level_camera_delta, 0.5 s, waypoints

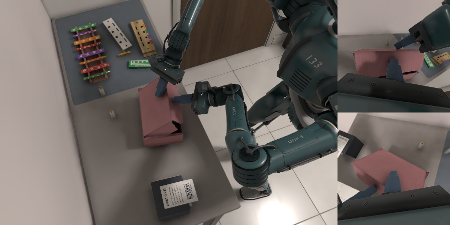R -58 858 573, -36 82 -44, -77 1 64, 0. L 9 866 550, -89 42 19, 21 -1 98, 0. Base. Camera 1023, -2 87 50, 100 3 0

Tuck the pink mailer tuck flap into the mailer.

R517522502500500500501 L499548499500500500500 B500500500
